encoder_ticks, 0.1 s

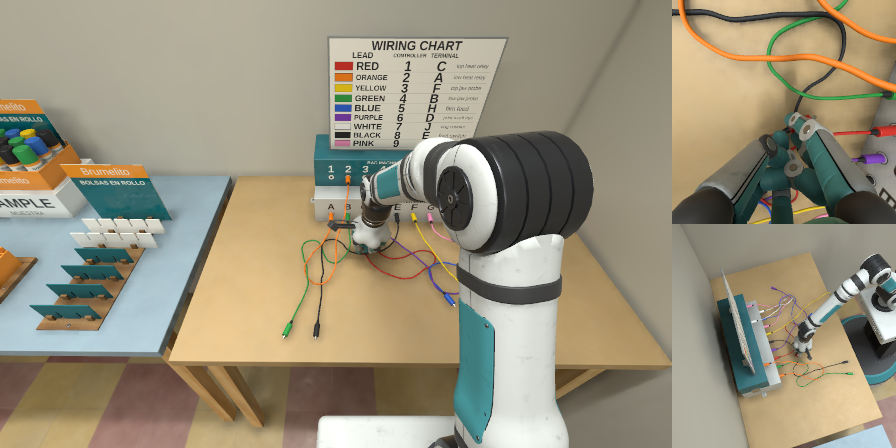R joints -10 25 109 2 38 63, 591 102 879, 14 4 -99, 59 -81 5, 20, tips 0 25 106, 17 -8 153, 9 15 152, 4 -12 124, 23 9 79. Torso joints 608. Base. Head 0 45. Camera 24 187 1557, 71 0 -71, 0 -100 0
1930,2332,3284,2066,2483,2763,20,0,25,106,17,-8,153,9,15,152,4,-12,124,23,9,79,608,0,0,2048,2049,2560

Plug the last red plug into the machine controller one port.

1934,2351,3277,2082,2472,2718,25,0,28,100,13,-2,151,10,8,150,13,-16,112,20,7,92,608,0,0,2048,2048,2560
